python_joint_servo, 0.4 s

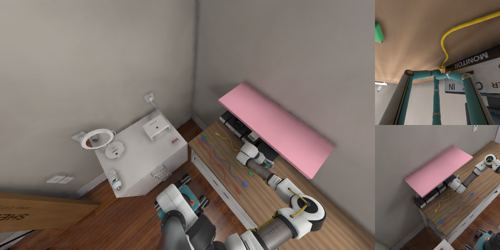R joints 104 20 -129 101 61 -93 83, 685 -222 780, 36 -65 -67, 93 20 31, 10, tips 0 4 195, -11 7 190, -16 6 201. Torso joints 254. Base. Camera 130 43 1758, 30 36 -88, 76 -65 -1
arm.servo_j([1.817, 0.347, -2.251, 1.756, 1.065, -1.622, 1.455])
arm.gripper.move(0.010)
arm.move_thumb(0.000, 0.004, 0.195)
arm.move_index(-0.011, 0.007, 0.190)
arm.move_middle(-0.016, 0.006, 0.201)
torso.move(0.254)
base.move(0.000, 0.000, 0.000)

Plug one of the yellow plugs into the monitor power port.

arm.servo_j([1.860, 0.366, -2.247, 1.875, 1.003, -1.616, 1.434])
arm.gripper.move(0.013)
arm.move_thumb(0.000, 0.009, 0.193)
arm.move_index(-0.018, -0.001, 0.185)
arm.move_middle(-0.011, 0.007, 0.200)
